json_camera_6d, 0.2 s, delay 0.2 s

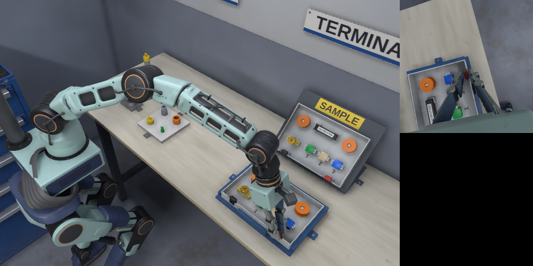R 221 272 941, 25 84 48, -70 50 -51, 19. Base. Camera 905, -1 -72 -69
{"arm": {"position": [0.221, 0.272, 0.941], "rotation": [0.665, 0.210, -0.716, -0.704, 0.497, -0.508], "gripper": 0.019}, "base": [0.000, 0.000, 0.000]}

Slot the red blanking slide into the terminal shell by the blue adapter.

{"arm": {"position": [0.220, 0.257, 0.926], "rotation": [0.683, 0.197, -0.704, -0.685, 0.509, -0.521], "gripper": 0.059}, "base": [0.000, 0.000, 0.000]}
